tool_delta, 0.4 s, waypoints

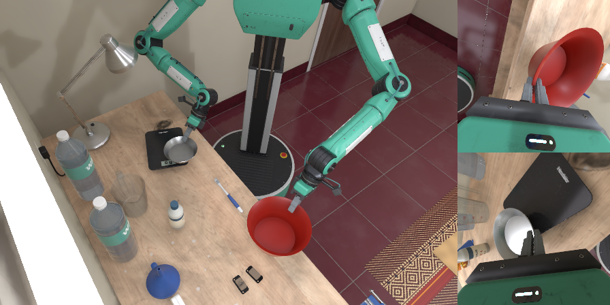R -143 1112 942, -45 82 -37, 14 47 87, 3. L 265 1037 573, -32 88 -35, -60 -48 -65, 7. Camera 1189, 3 79 62, 100 -4 0

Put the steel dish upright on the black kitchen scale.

R567551515495507512497 L500500499500500500493
